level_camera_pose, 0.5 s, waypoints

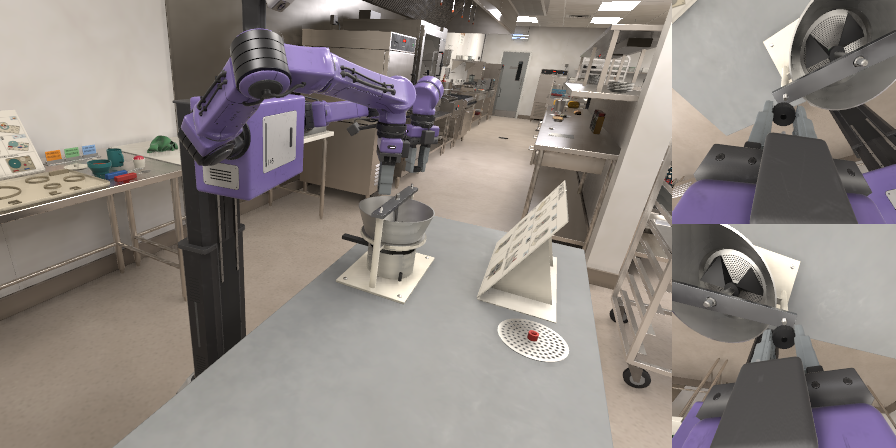R 135 276 914, 0 100 0, -3 0 -100, 31. L 254 277 1134, 0 100 0, -92 0 -40, 31. Base. Camera 567, 2 38 92, 100 -6 0
R534569478500600500497500400031 L563569534500600500408500460031 B500500500

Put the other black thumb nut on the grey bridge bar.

R533569478500600500497500400020 L563569533500600500408500460021
